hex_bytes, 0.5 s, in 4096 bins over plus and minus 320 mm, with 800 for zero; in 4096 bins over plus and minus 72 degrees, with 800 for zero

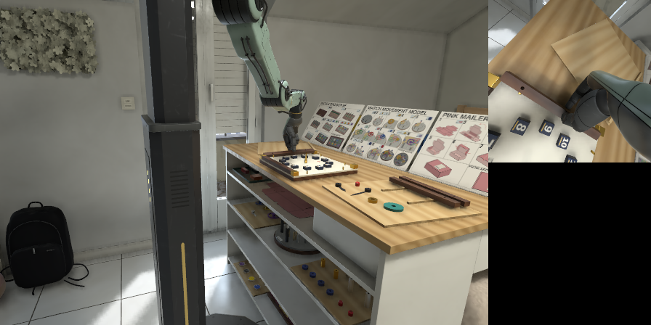R 248 315 1473, 16 89 -43, -20 45 87, 3, tips 20 41 148, 21 73 149, 8 53 84, -13 49 75. Base. Camera 371, 0 25 97, 100 0 0

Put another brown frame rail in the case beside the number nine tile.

8047DE7FE800800800E197FF7D680A7FA8268077FD7FF818800800814800800800
